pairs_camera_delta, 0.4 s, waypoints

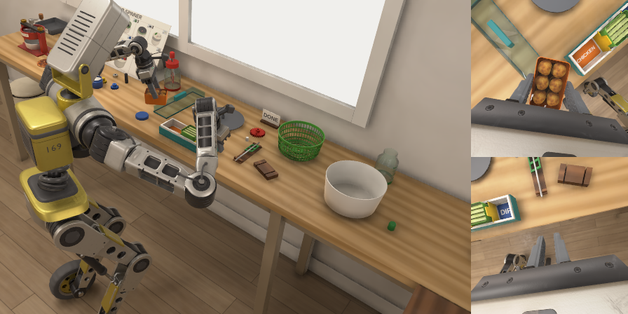R -62 -35 1576, 15 58 80, 80 41 -44, 18. L -330 -272 1880, 24 78 59, -2 61 -79, 58. Base. Camera 1081, 8 -79 -60

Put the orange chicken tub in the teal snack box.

R: position x=+0 y=+0 z=+0 | L: position x=+53 y=+45 z=-52 rotation rx=-2.0 ry=+20.5 rz=+15.3 grip=-4 | base forward=+0 left=+0 turn_left=+0.0
